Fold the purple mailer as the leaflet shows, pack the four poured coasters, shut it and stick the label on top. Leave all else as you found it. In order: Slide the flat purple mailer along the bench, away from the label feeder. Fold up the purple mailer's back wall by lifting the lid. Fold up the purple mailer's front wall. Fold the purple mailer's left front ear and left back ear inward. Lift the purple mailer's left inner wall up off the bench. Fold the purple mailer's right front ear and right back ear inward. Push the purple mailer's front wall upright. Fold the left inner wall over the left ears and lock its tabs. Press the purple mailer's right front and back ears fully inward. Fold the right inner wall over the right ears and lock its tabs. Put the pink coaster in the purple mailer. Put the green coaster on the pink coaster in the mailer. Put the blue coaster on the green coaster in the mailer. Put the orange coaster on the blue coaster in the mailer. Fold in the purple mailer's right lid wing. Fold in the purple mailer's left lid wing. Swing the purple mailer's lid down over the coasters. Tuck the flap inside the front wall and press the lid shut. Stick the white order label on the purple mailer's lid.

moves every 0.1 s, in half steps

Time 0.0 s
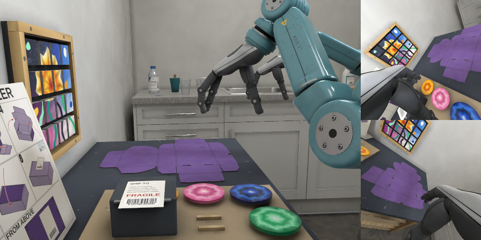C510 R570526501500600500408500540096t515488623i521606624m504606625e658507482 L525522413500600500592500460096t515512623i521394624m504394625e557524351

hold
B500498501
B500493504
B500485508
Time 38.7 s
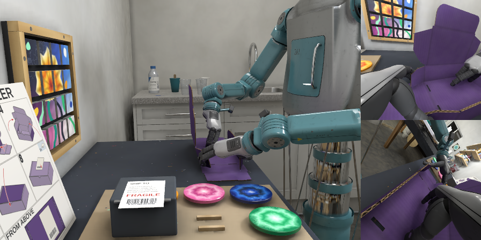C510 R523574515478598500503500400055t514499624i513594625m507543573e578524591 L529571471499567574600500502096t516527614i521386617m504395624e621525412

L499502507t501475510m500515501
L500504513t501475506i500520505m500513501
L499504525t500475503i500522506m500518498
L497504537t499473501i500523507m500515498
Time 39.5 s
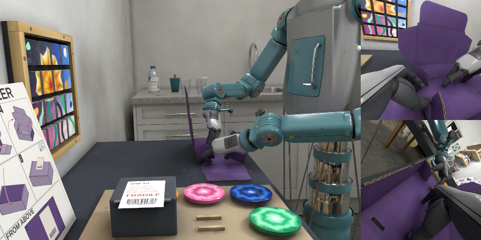C510 R523574515478598500503500400055t514499624i513594625m507543573e578524591 L529572482499567574600500502036t516471625i520425627m504414625e620528420

L498506543t499525501i501483500m500491500
L497506532t500524500i500485499m500492500
L499504516
L500504504
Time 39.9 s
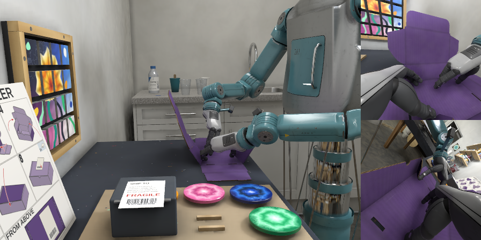C510 R523574515478598500503500400055t514499624i513594625m507543573e578524591 L529572489498567574600500502074t515495626i521407626m504406625e619530425

hold
Lt500504499i500498500
Lm500498500
L498502490
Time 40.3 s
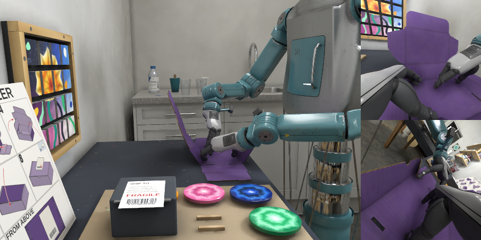C510 R523574515478598500503500400055t514499624i513594625m507543573e578524591 L529572489498567574600500502079t515499625i521404626m504405625e620530425

L497498466t500504500i500499500m500497500
L497492442t500505500i500497500m500496500
L499484432t500505499i500497499
L499480436499504503500t500504499i500497499
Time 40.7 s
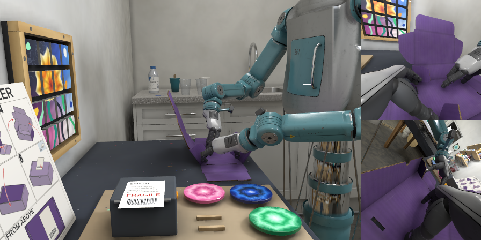C510 R523574515478598500503500400055t514499624i513594625m507543573e578524591 L529571479499567574600500502087t515504625i521402626m504401626e620527417

L497482446494514507500
L496486460490524511500t500501500i500499500
L497492475489530514500
L498496486488532517500
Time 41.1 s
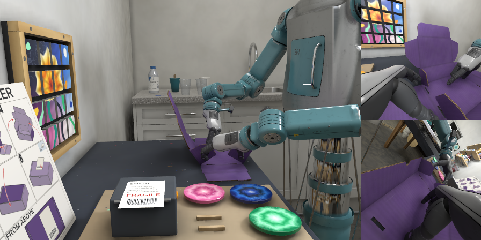C510 R523574515478598500503500400055t514499624i513594625m507543573e578524591 L530568470504572570599507487091t515506624i521400625m504401626e617522409

L497498488488532517500
L497498488488534517500
L497498488488534517500
L496498491486532518500
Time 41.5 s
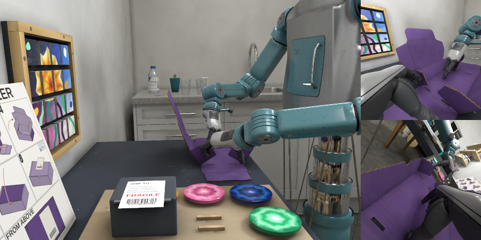C510 R523574515478598500503500400055t514499624i513594625m507543573e578524591 L530567467510578561591517462090t515506624i521400625m504401626e612520408

L498498490486532518500
L498498490488532517500
L497498488488532517500
L498498490488532517500
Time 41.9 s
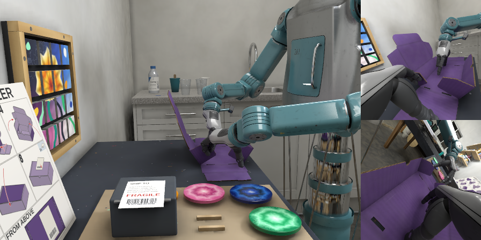C510 R523574515478598500503500400055t514499624i513594625m507543573e578524591 L529567465513585551577524441090t515506624i521400625m504401626e608518408

L498496490486532518500
L499498489486532518500
L499498487488532517500
L498498490488532517500
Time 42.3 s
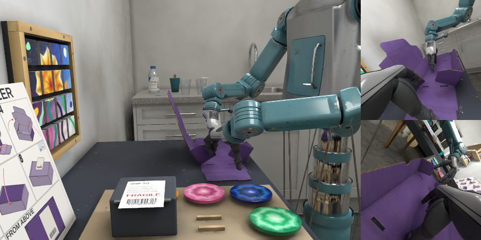C510 R523574515478598500503500400055t514499624i513594625m507543573e578524591 L530566462512591540557526422090t515506624i521400625m504401626e603516408

L498498490487532515500
L499498489485532516500
L499498489486532518500
L499498489488534517500
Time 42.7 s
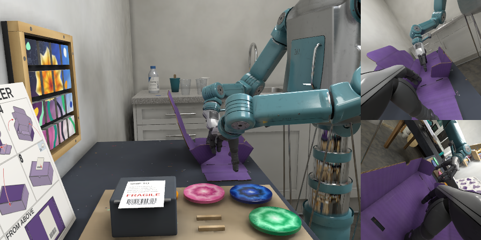C510 R523574515478598500503500400055t514499624i513594625m507543573e578524591 L530565459508596528534524409090t515506624i521400625m504401626e598514408

L499498489488534517500
L499498489488532517500
L499498489487530515500
L499500489489526514500
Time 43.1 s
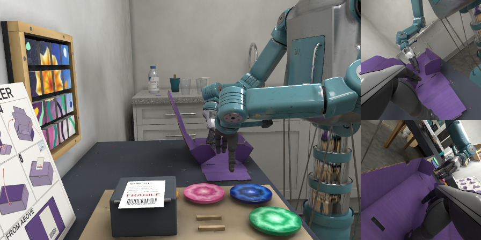C510 R523574515478598500503500400055t514499624i513594625m507543573e578524591 L530565457502598518509518402090t515506624i521400625m504401626e595512408

L499500494494514507500
hold
hold
L498502501
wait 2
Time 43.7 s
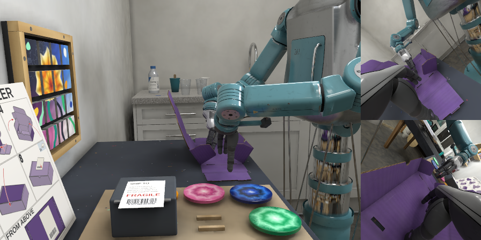C510 R523574515478598500503500400055t514499624i513594625m507543573e578524591 L530565456499599516502516401090t515506624i521400625m504401626e594511408

L498504501
hold
L498502501
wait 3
Lm500503500
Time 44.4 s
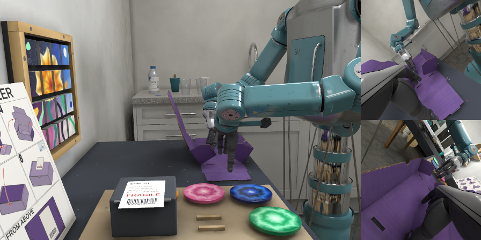C510 R523574515478598500503500400055t514499624i513594625m507543573e578524591 L530565456499599516502516401090t515506624i521400625m504401626e594511408

Lt500502500i498498500m500520495
Lt500504499i496496499m500544478
Lt500505499i495495499m501549457
Lt500504499m502531458
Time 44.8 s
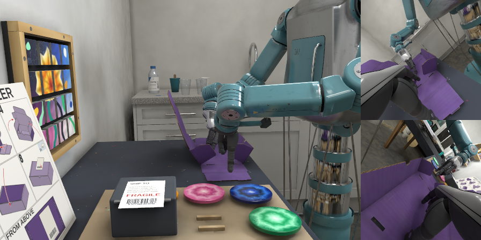C510 R523574515478598500503500400055t514499624i513594625m507543573e578524591 L530565456499599516502516401072t515511623i516396624m505451593e594511408

Lm501512475
hold
Lm500501495
hold
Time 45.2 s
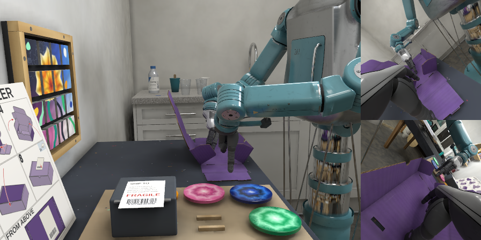C510 R523574515478598500503500400055t514499624i513594625m507543573e578524591 L530565456499599516502516401071t515512623i516395623m506456576e594511408

hold
L499504494t500496501i499511502
L499506487t500491501i499517500
L499510483t500488501i500517495
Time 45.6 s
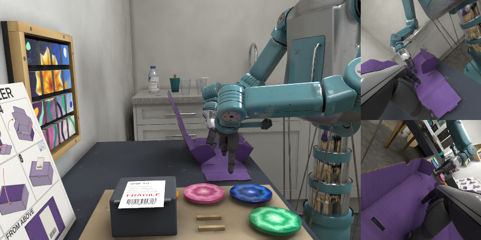C510 R523574515478598500503500400055t514499624i513594625m507543573e578524591 L530566454499599516502516401058t515506624i515409624m506456574e594511408

L498512481t500488499i500513488
L499518483t500489494i501511484
L499524487t500489488i500503492
L499526494t501489484i501503494
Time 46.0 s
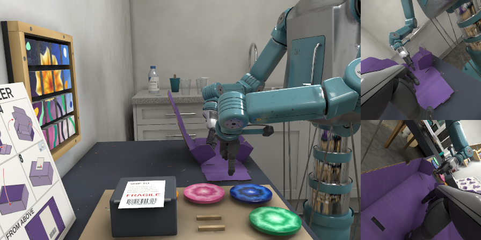C510 R523574515478598500503500400055t514499624i513594625m507543573e578524591 L530570451500599516502516401036t515490616i515421610m506456574e595511408

L498524496t501491495i501503498
L497522499t500489502i502512495m501500497
L498518501t500499498i500500499m501500500
L498510501t500501494
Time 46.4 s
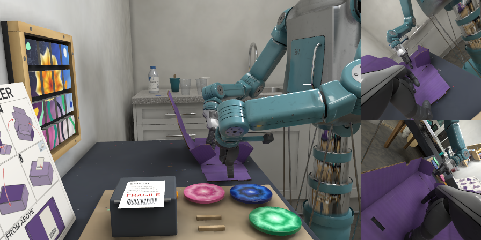C510 R523574515478598500503500400055t514499624i513594625m507543573e578524591 L530573451500599516502516401025t516481612i517426606m507456573e594513410

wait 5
L497500499
hold
hold
hold
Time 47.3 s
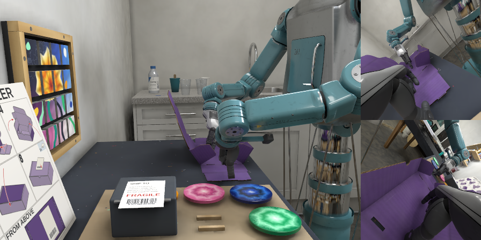C510 R523574515478598500503500400055t514499624i513594625m507543573e578524591 L530573451499599516502516401029t516484607i516423607m507456574e594513410

L499514498
L499524498
L499530498
L498526501
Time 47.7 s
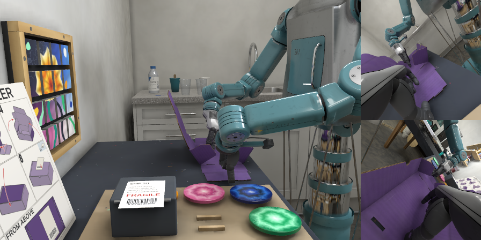C510 R523574515478598500503500400055t514499624i513594625m507543573e578524591 L530577451500599516502516401029t516484607i516423607m507456574e593513412

L498516501
L498510501
L499510507
L499508512
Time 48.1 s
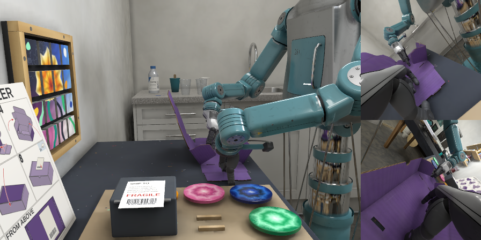C510 R523574515478597500503500400055t514499624i513594625m507543573e578524591 L530578451499599515502515401029t517484607i516423607m507456574e593514412

L500508518
L500508518
L501508515t499500500e496500502
L501506513
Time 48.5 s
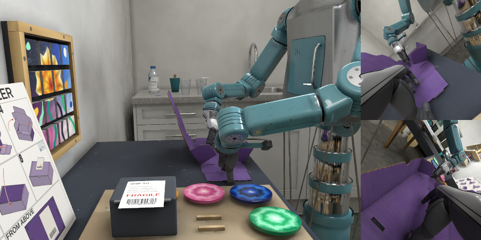C510 R523574515478597499503500400055t514498624i513594625m507543573e578524591 L530578453499599514503515401031t516486608i516423607m507456574e593514412

L501494513t499498499
L500476513
L499460516
L499454521t500496498
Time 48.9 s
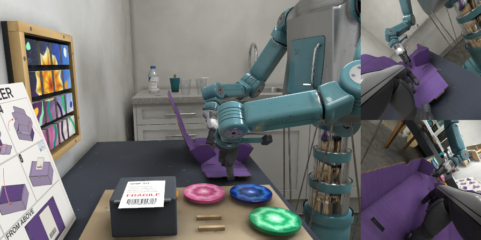C510 R523574515478598499503500400055t514498624i513594625m507543573e578524591 L530574453499599515502515401032t516487608i516423607m507456574e594513410

L499454525t499496498
L498452528t500496498
L498450534
L498450538
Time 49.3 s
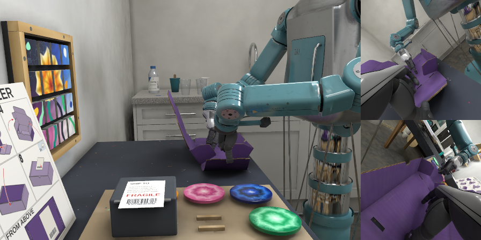C510 R523574515478598499503500400055t514498624i513594625m507543573e578524591 L530564458499599515502515401028t516483606i516423607m507456574e594511408

L497450546
L497452555
L498458565
L496464572t500501500
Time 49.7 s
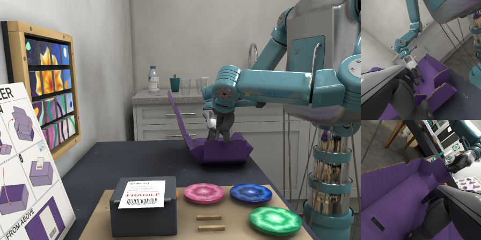C510 R523574515478598499503500400055t514499624i513594625m507543573e578524591 L530554469499599515502515401027t516482606i516423607m507456574e591510410

L496474575
L496486575
L496498566t500501500
L498502552t500501500
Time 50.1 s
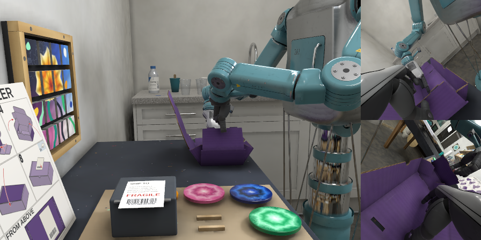C510 R523574515478598499503500400055t514499624i513594625m507543573e578524591 L529550484500599515502515401028t516483606i516423607m507456574e586511416

L499490521
L498474492t500501500
L497466475t500501500
L497468475
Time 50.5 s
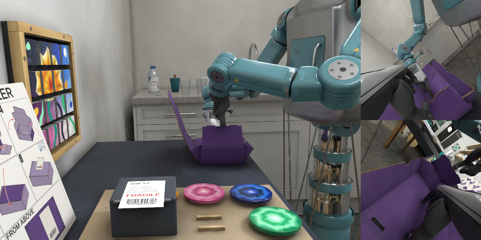C510 R523574515478598499503500400055t514499624i513594625m507543573e578524591 L529545485499599516502516401029t516484607i516423607m507456574e586510416

L498480486
L499494494
L499500498
hold
R501518506 Lt499503503i499497504
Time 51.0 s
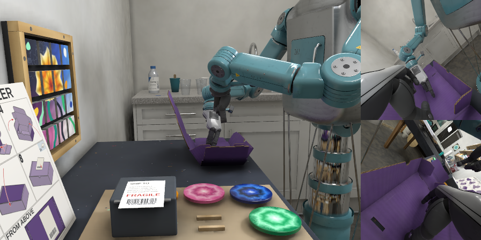C510 R523574515478598499503500400055t514499624i513594625m507543573e578524591 L529542483499599516502516401029t516484607i516423607m507456574e586509414

R501490506t501497500i502503500 Lt500508510i499491512
R502456508503504496500t501492500i502508500m500500501 Lt500511515i499487517
R506422517499512489500t501490499i502509499 Lt498511514
R517414532498520481500i501507499m500500501e500488529 L502502504499500503500t500506508i500495506
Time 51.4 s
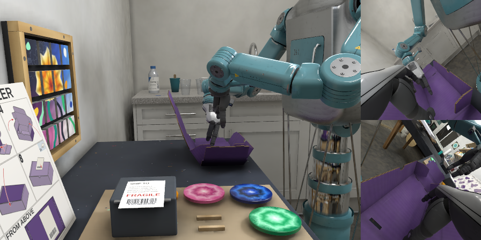C510 R524566517482598501499501400067t515491624i515603625m507543574e577522594 L529542483500599516502516401048t515496622i515409624m507456574e586509414

R522426543496526478500e511490532 L506510517494500510500t502503503
R524444546495528476500 L512518530488498517500t502501500
R519460546493530477500 L515520537488498521500
R517474541492534479500t500499500 L514520540489498523500t499500500
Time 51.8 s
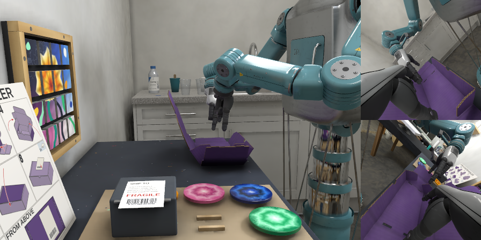C510 R530553526498600499479499402070t515489623i516604624m506543574e580521601 L531545488489599509502509400051t516498624i515407626m507456574e587511415

R513484536491536482500 L513526542487498524500t499500500
R510492535492536484500 L512536541486498522500
R508496536491534485500 L506554532491500518500
R507498534491536486500 L500570524496500511500
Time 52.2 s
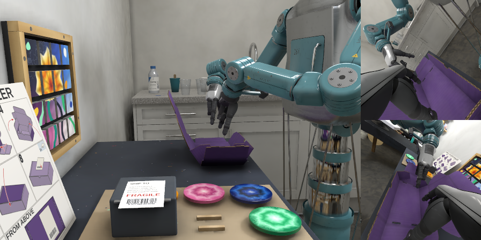C510 R532551533509599492454497411071t515488623i516604624m506543574e587521607 L532553496474597500502501400051t515498625i515407626m507456574e590515419

R508498532491536486500 L493582514
R508498532491536486500 L492582511498500501500
R507500530491536486500 L492574506
R506502528490536489500 L492562506
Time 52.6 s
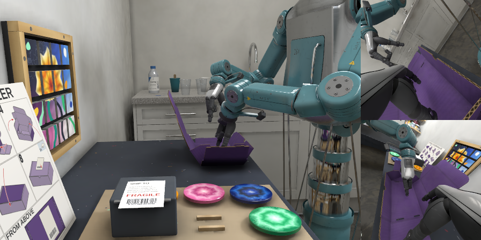C510 R534550540516597482432497427071t515488623i516604624m506543574e596521611 L531569498472596499502500400051t515498625i515407626m507456574e592519424

R507504525489536490500e550510503 L495550503
R508506523489536490500 L496538500
R508508516488536493500 L498526496t500498500
R506510513488536493500 Lt500490501i501506501m500500498
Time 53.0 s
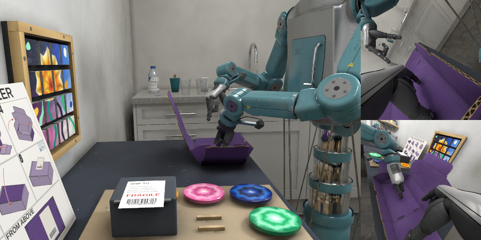C510 R536551544515594469415497448071t515488623i516604624m506543574e607523612 L530574499471596500502500400053t515501624i514408626m507456574e592520426

R503512512486536493500 Lt501485501i502511501m500500497
R504512509487536495500 Lt501483501i502512501m500500497
R505512506487536495500 Lm500500497
R504514505485538496500 L498526492m500500497
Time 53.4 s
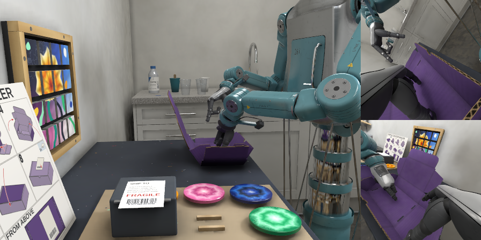C510 R538553545509589456404496472071t515488623i516604624m506543574e618525608 L530574500471596500502501400049t513498624i514410626m507456571e592520426

R504516503485538496500 Lt502488500i501510500m500500497
R505514502486536498500 Lt503492500i501508500m500500497
R505514502486536498500 Lt503495500i501506500m500500497
R506514504485536496500 Lt503498500i501504500m500500497
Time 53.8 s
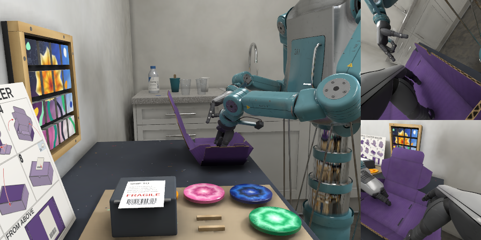C510 R539555546498584445400497500071t515488623i516604624m506543574e631528598 L530574500471596500501501400045t512493624i514410625m507456567e592520427

R505514502487536495500 Lt504501501i501502501m500499498
R505514502488534497500e543500460 Li501501501m500500501
R503508501493520499500e524496484 Lt504502501m500500503
R500504500497508499500e508498498 Lt504503500i501500500
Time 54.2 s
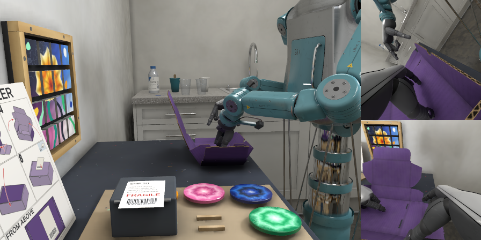C510 R540558546487579440402500522071t515488623i516604624m506543574e640528590 L530574500471596500501501400044t512493625i514410626m507456567e592521426

Lm500500503
Lt503504500m500500503
Li500499500
Lm500500502
R496502500 Li501499500
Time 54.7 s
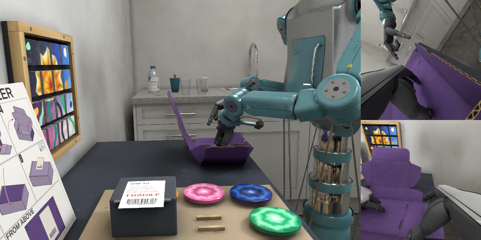C510 R540558546486579440403500523071t515488623i516604624m506543574e640528590 L530574500471596500501501400045t512493624i514410626m507456571e592521426

R494502501
Lm500500501
hold
hold
Rt500499500i500503499m500500501
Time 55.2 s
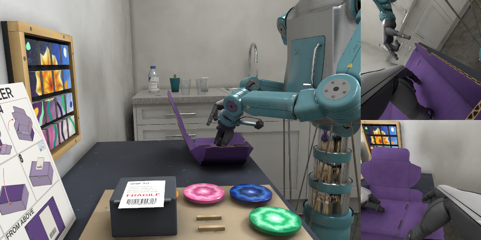C510 R539558546486579440403500522071t515488623i516604624m506543574e639528590 L530574500471596500502501400044t512493624i515410625m507456572e592521426

Rt500494497i501510496m499505512
Rt500485492i503516491m498525534
Rt501481488i505521486m497564538
Rt498482487m499578520
